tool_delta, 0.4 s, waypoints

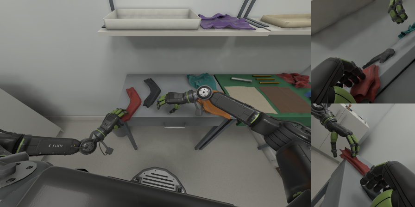R 55 474 355, -36 93 7, -91 -37 16, 62, tips 15 8 124, 21 85 126, 4 85 125, -13 86 121, -28 88 109. L -192 542 333, 34 70 63, -34 72 -61, 70, tips 15 -5 125, 21 -89 125, 4 -89 125, -13 -90 122, -28 -90 109. Base. Head 10 50. Camera 1305, 0 77 64, 100 0 0

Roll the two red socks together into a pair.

R500500500500500500501t500500500i500500500m500500500r500500500l500500500 L501495506510500500499t501498500i500502500m500501500r500504500l500503500 B500500500
